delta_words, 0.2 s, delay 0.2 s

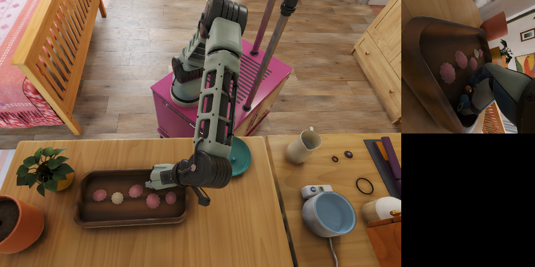R -66 654 218, -10 92 39, -97 0 -25, 18, tips 14 18 90, 14 61 91, 5 37 62, -8 34 55, -18 33 50. Camera 662, 6 86 50, 100 -7 0

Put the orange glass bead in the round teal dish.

R down 2 tipaway 0 close 8t500505500i501493500m500500500r500500500l500500500
